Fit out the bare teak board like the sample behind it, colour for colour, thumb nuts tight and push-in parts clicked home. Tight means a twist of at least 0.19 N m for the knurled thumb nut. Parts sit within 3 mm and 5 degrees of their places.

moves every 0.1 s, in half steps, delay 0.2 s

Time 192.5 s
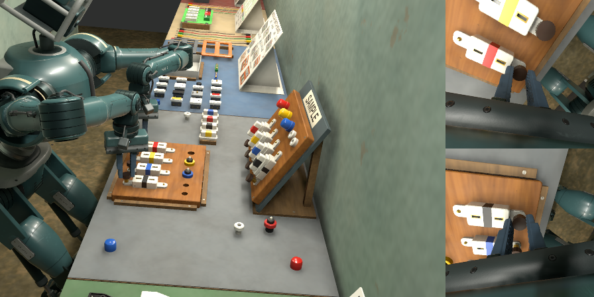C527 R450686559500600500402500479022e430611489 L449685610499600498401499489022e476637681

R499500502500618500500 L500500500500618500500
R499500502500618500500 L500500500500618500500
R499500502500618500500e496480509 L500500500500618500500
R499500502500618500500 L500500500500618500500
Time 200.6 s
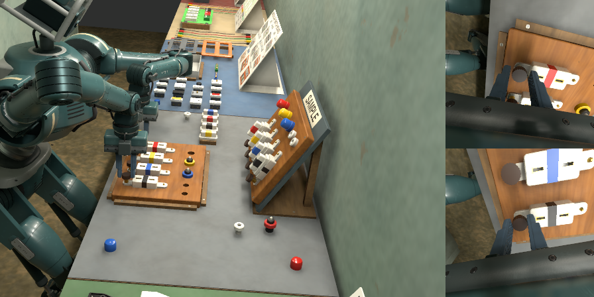C527 R450686559500600501599500517029e426595497 L449685611500600499600500507032e476642681

R500500500500384500500 L500500500498382499500
R500500500500382500500 L500500500500382500500
R500500500500382500500e504518491 L500500500500382500500
R500500500500384500500 L500500500500382500500
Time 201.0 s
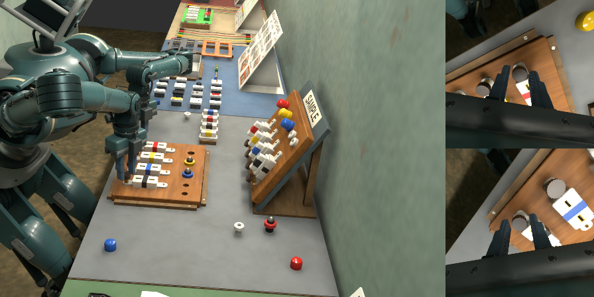C527 R450686559500600501549500587032e427601493 L449685610500600499557501582032e476641681

R500500500500382500500 L500500500500384500500
R500500500500398500481e504514493 L501500498500400500481
R500500500500482500500 L500500500500482500500
R500500500500570500500 L500500500500570500500
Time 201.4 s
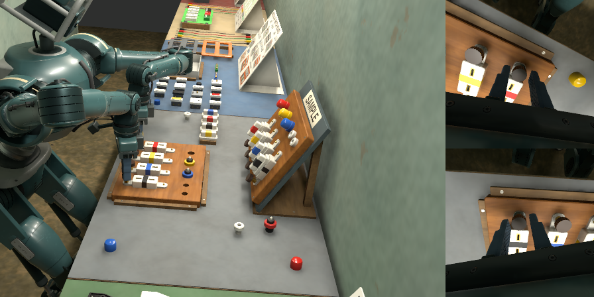C527 R450686559500600501464499593032e428605491 L449685610500600499473501596031e476640681

R497502501500612500500e496480509 L500500500500610500500
R499500502500620500500 L500500500500618500500
R499500502500622500500 L500500500500620500500e501504503
R499500502500624500500e494476513 L499500502500622500500
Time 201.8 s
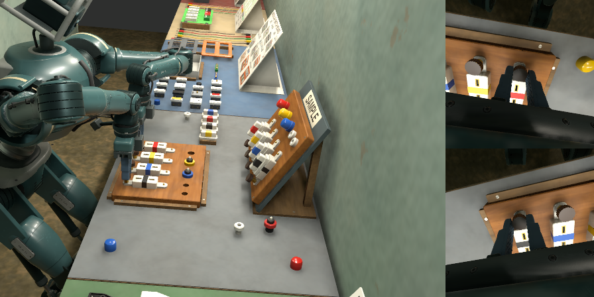C527 R450686559500600500511500599022e428604492 L449685610500600499521501598022e476641681

R501500503500624500500 L499500502500622500500
R502500501500622500500e496470517 L500500500500620500500
R502500501501622498500 L500500500500622500500
R500500500500612500500 L500500500500612500500
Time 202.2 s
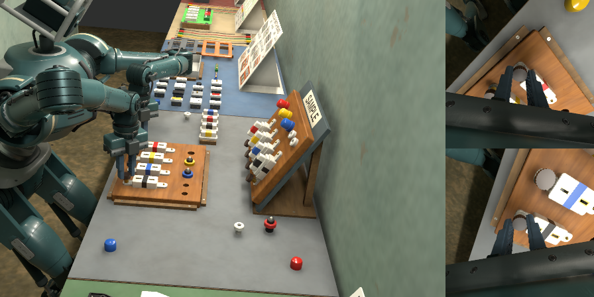C527 R450686559500600500585500553023e427599494 L449685610500600499589501545022e476642681

R500500500500570500500 L500500500500570500500
R500500500500528500500 L500500500500528500500
hold
hold
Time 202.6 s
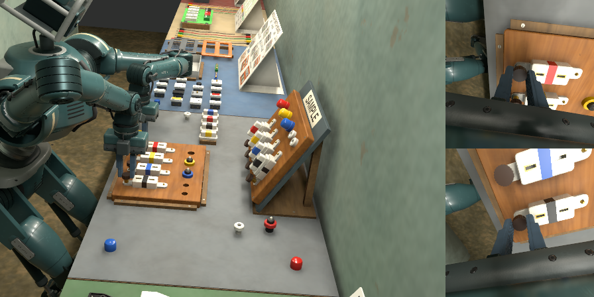C527 R450686559500600500600500492022e426594497 L449685610499600498599500483022e476643681

R500500500500502500510 L500500500500502500511
hold
hold
hold
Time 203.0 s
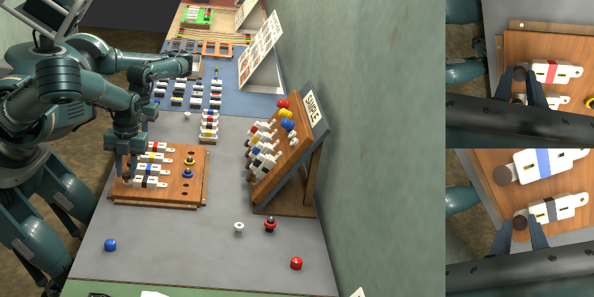C527 R450686559500600500600500491032e426594497 L449685610499600498598500481027e476643681

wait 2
R500486500 L500488500
R499474497 L502474501500498500500
R498468484 L512466508500490500500
R500470467500502500500 L530466517500478500500
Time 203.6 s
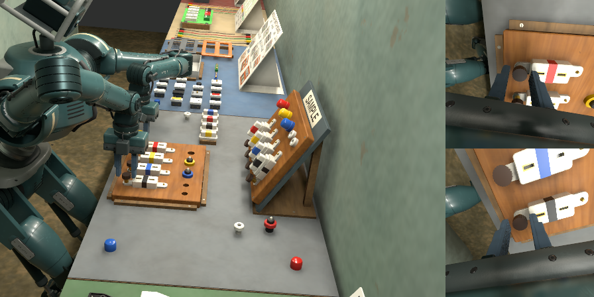C527 R450685559500600500600500490032e425594497 L449684610499600498598500481033e476642681

R500480438500506500500 L554478531500458500500
R499492413500508500512 L575492539500440500497
R500500402500508500500e426564427 L585500546500426500500e473494563
R499502399499508502500e427590426 L587500550501416498500
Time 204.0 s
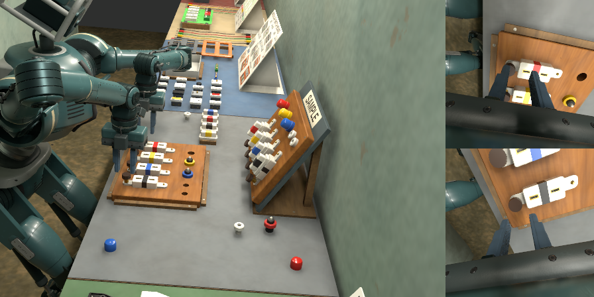C527 R450678551500600500599500488032e416595489 L456678614499600498600500499033e474639687

R499502396497510501500e426604434 L587500550501412498500
R500502395498510499500e425602451 L588502548500410500500
R500504395497510501500e428582467 L589504551500410500500
R500510395497510501500e436566482 L587510550501414498500
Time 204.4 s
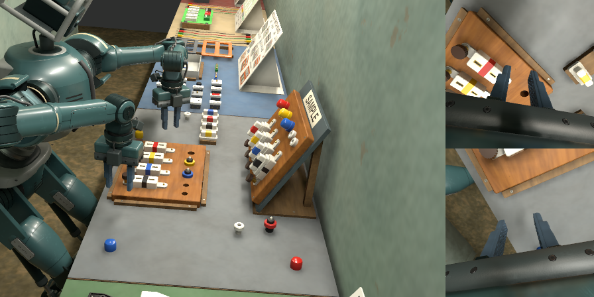C527 R450678529500600501598500482044e400614473 L475678625500600498582501557030e468638699

R499520399497508501500e441560488 L586520547501422498500
R499526403499508502500e451548494 L580526543500432500500
R499524425 L559522534500452500500
R499516454498504499500 L538516523501472498500
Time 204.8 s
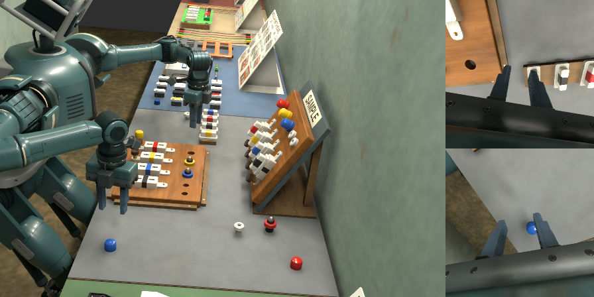C527 R450680506500600500597500475044e385630468 L495680636500600499529501596030e464639704

R500508478 L519508510501488498500
hold
R501500498
hold
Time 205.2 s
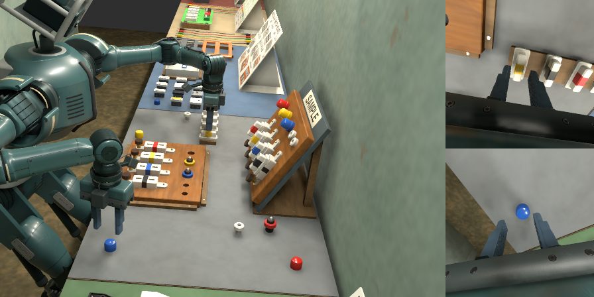C527 R450684495500600500596500472044e379635468 L504684641500600499504501600030e464640705

hold
hold
R504518498 L498520499
R507538497500498500500 L497538498499498502500
R506546499 L498534499
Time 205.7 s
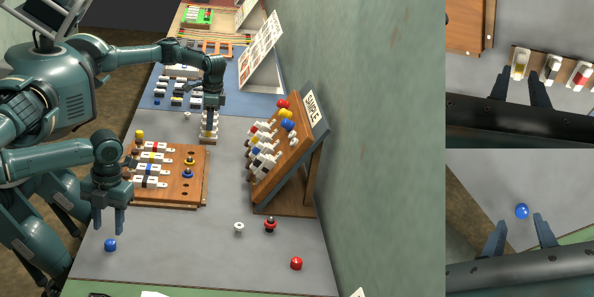C527 R450685495501600500596499472044e379635468 L504684641501600499504501600030e464640704

R503542499 L500520500500500500471
R501530498
R500518500
hold
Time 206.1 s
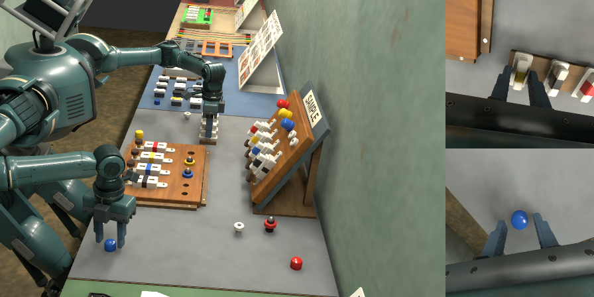C527 R451694494500600500596500472044e380636468 L504690641500600499504501600023e464643705

hold
R500500500500500500460
R500500500500500500460
R500500500502500501460
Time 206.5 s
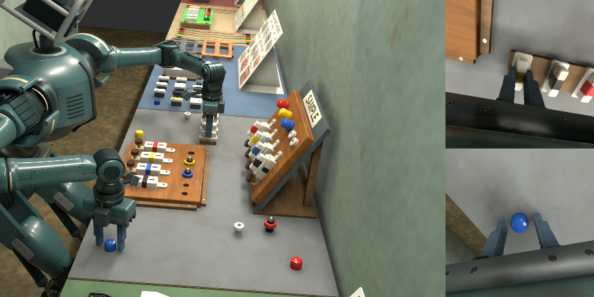C527 R451696494500600499596500473044e380636468 L504690641500600499504501600014e464643705

R500500500502500501467
R500500500500500500500
hold
hold
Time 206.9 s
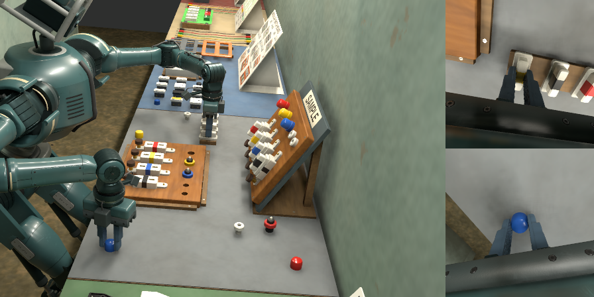C527 R451696494500600500596500473026e380636468 L504690641500600499504501600014e464643705

hold
L500484500
L497464498
L489446488
L477436473
L460438452
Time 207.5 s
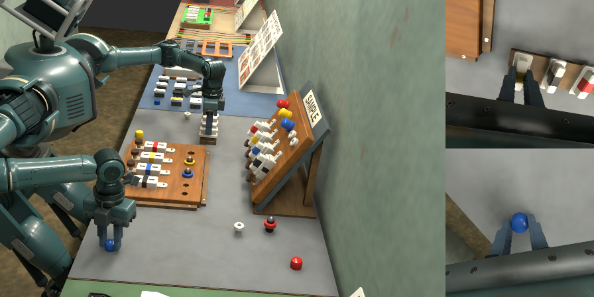C527 R451696494500600500596500472026e380636468 L504687641500600499504501600014e464642705

L445450435e521474468
L434472426e524480460
L432490422e523474458
L434500423e523472450
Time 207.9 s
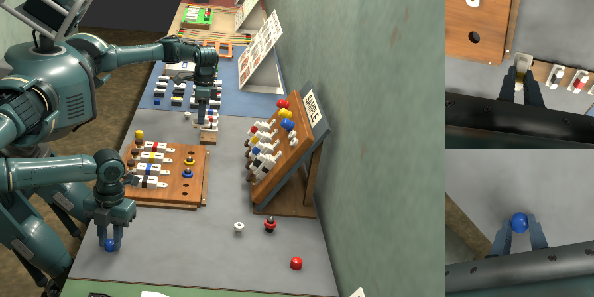C527 R451696494500600500596500472026e380635468 L495674631500600499504501600014e468637699

L435498421e525480440
L433500420e526490431
L434500423e523490429
L435504424e519488424
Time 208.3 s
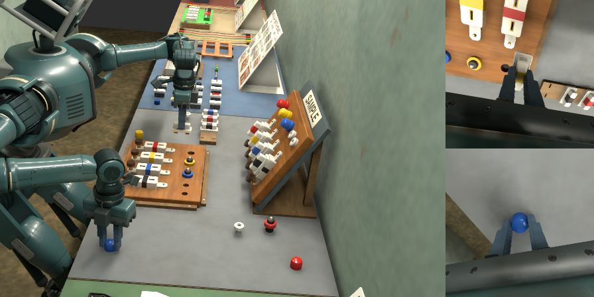C527 R451696494500600500596500472026e380636468 L480673614500600499504501600014e473632688

L439510429
L453518445
L470526466
L487522484
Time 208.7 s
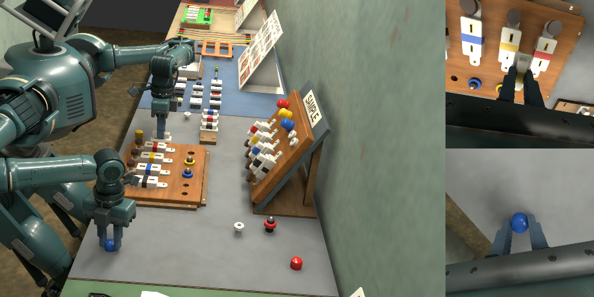C527 R451696494500600500596500472026e380636468 L466674597500600499504501600014e478629671

L498514496
L500508500
hold
hold
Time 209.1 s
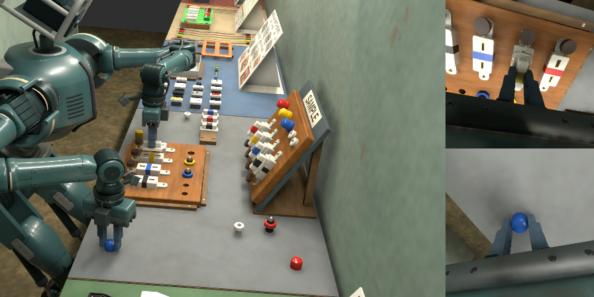C527 R451696494500600500596500473026e380636468 L462678592499600499504501600014e479632666

hold
L502504501
L501510503
L499516502
L500516500
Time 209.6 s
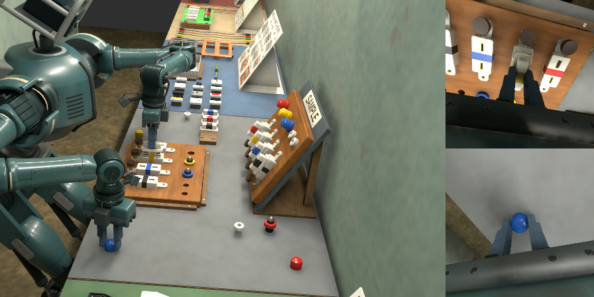C527 R451696494500600500596500472026e380636468 L462679592499600499504501600014e479632666

L500510500
hold
hold
hold
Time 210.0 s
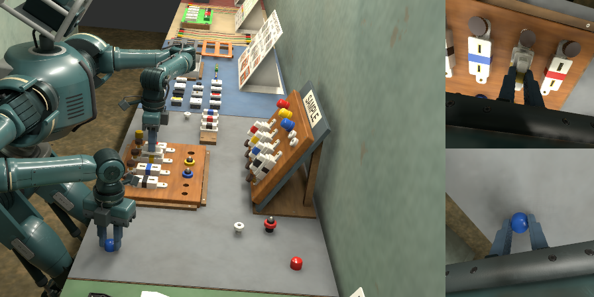C527 R451696494500600500596500472026e380636468 L462682593499600499504501600014e479634667

L500516500
L500528500
L500534500
L500534500
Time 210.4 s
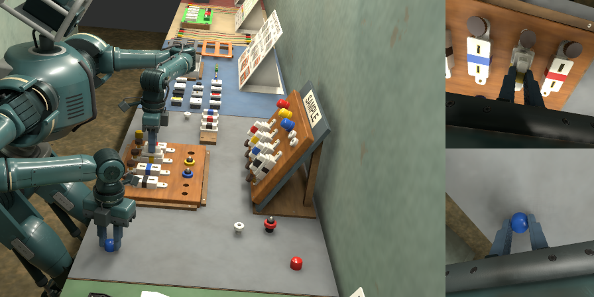C527 R451696494500600500596500472026e380636468 L462683593499600499503502600014e479634667

hold
L500532500
L500520500
R503500499 L500508500
L500502500
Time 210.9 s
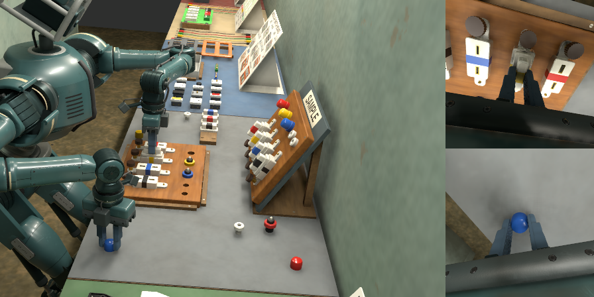C527 R451696494500600500596500472026e380636468 L462683592500600498503502600014e479635667

L500498500
hold
hold
L500496500
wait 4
L500496500500500500510
